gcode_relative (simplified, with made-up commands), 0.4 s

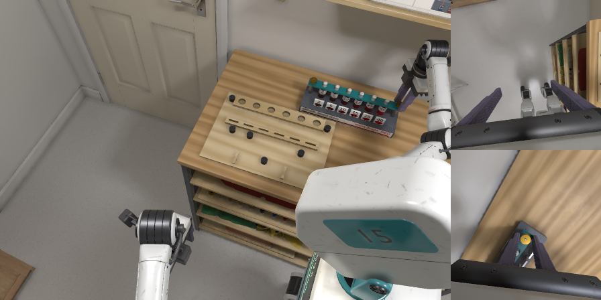R -27 -771 109, 0 0 -100, -44 90 0, 33. L 432 86 307, 0 0 -100, 0 -100 0, 128. Base. Camera 247 234 1172, 19 -47 -86, -93 -38 0

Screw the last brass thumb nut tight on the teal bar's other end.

T1 G91 G1 X0.0 Y0.0 Z0.0 A-0.1 B-0.2 C42.6 S32.9
